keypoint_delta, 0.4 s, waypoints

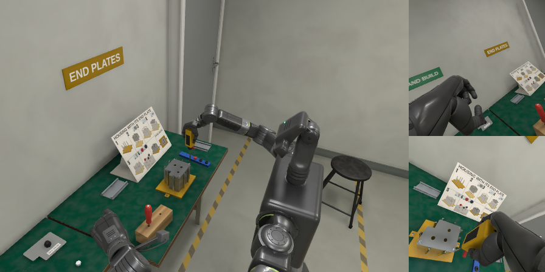R -19 851 1285, -2 100 0, -80 -1 60, 36, tips 13 21 124, 20 71 125, 3 72 125, -13 68 122, -28 68 109. L -215 691 563, -22 75 62, 59 61 -53, 7, tips 18 -31 106, 18 -63 108, 6 -44 74, -10 -40 66, -21 -39 60. Base. Camera 1138, 4 54 84, 100 -7 0

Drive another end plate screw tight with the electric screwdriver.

R502510502482499503507499484t500542483i500475492m501486495r501492498l500500500 L500500500500500501500500501t500500500i500501500m500500500r500501499l500500500 B499501500
